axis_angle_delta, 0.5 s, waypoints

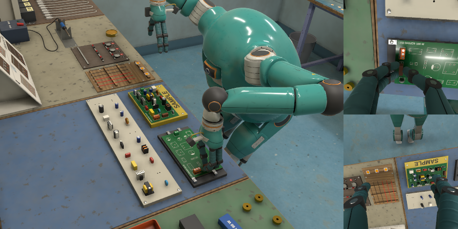R 362 -86 207, 0 0 -100, 0 100 0, 126, tips 0 -75 146, 12 74 147, -12 74 147. L 374 431 42, -1 4 -100, 12 -99 -4, 6, tips 0 12 145, 12 -11 147, -12 -10 147. Base. Camera 802 1104 834, -32 -72 -61, -93 37 5

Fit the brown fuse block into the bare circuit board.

left position: 0.0 0.1 -0.5; rotation: 0.63 0.02 0.78 0.5; gripper: 0.0; thumb: 0.0 -0.3 -0.1; index: 0.0 0.3 -0.1; middle: 0.0 0.2 -0.1
base: 0.0 0.0 0.0
